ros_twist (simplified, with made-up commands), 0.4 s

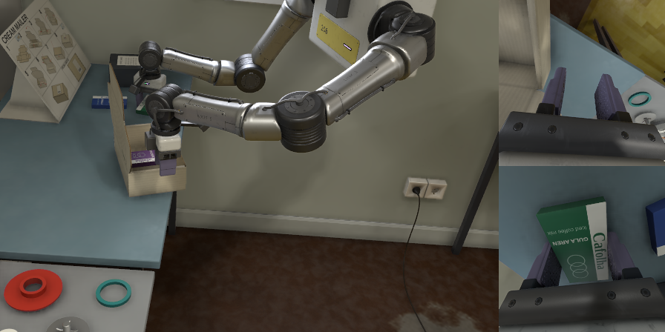R 492 -412 15, 0 0 -100, 82 -57 0, 59. L 602 115 140, 0 0 -100, 7 100 0, 40. Base. Camera 956 1243 965, -38 -73 -57, -91 40 10

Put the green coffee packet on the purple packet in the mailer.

right_twist: {linear: {x: -0.001, y: 0.001, z: 0.007}, angular: {x: 0.00, y: 0.00, z: 0.00}}
right_gripper: {position: 0.056}
left_twist: {linear: {x: 0.000, y: 0.000, z: 0.000}, angular: {x: 0.00, y: 0.00, z: 0.00}}
left_gripper: {position: 0.040}
cmd_vel: {linear: {x: 0.000, y: 0.000}, angular: {z: 0.000}}
